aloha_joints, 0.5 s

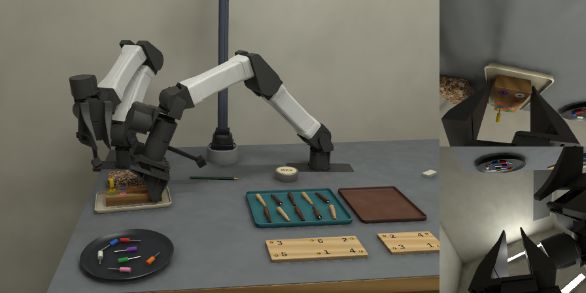R joints -22 -39 164 -32 37 -8, 356 -274 165, 85 53 -3, -53 84 -10, 30. L joints 62 47 63 46 84 -12, 296 -165 19, 10 -40 -91, 97 26 -1, 75. Camera 1370 57 517, -94 -5 -33, -5 100 -1
[1.085, 0.813, 1.104, 0.811, 1.472, -0.205, 1.00, -0.376, -0.685, 2.867, -0.557, 0.637, -0.143, 0.39]

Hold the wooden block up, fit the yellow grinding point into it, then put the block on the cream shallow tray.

[1.085, 0.706, 1.106, 0.911, 1.472, -0.206, 1.00, -0.376, -0.685, 2.867, -0.557, 0.637, -0.143, 0.39]
